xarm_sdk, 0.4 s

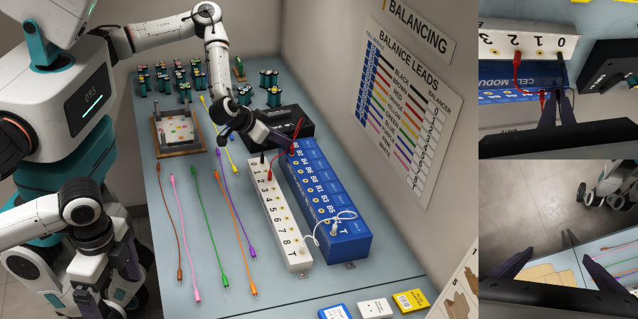R 380 -400 192, 9 0 -100, 0 100 0, 128. L 577 292 108, 59 51 -63, -66 76 0, 10. Base. Camera 730 -879 982, -19 75 -63, 97 25 0
right.set_servo_cartesian([379.6, -400.3, 192.4, -179.9, 5.2, 179.8])
right.set_gripper_position(850)
left.set_servo_cartesian([577.3, 292.2, 107.8, -180.0, 51.1, -139.0])
left.set_gripper_position(70)
base.move(0.0, 0.0, 0.0)

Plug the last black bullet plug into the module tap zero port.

right.set_servo_cartesian([379.7, -399.9, 192.8, -179.9, 5.2, 179.8])
left.set_servo_cartesian([576.4, 292.0, 107.8, -179.9, 51.0, -139.0])
left.set_gripper_position(163)
base.move(-0.1, 0.0, 0.0)
